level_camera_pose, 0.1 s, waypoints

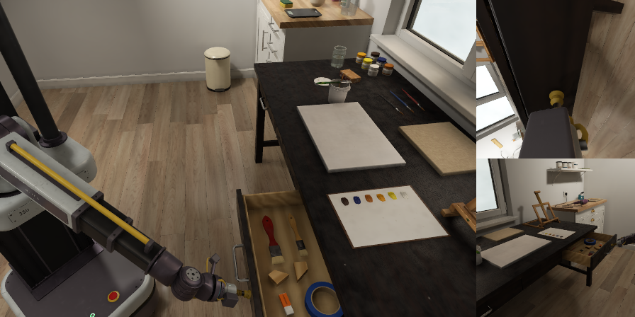R 28 876 435, 85 52 10, -48 83 -29, 40. Camera 915, 0 65 76, 100 0 0
R507719359585552510452583471040

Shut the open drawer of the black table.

R510719359584553510452582471040
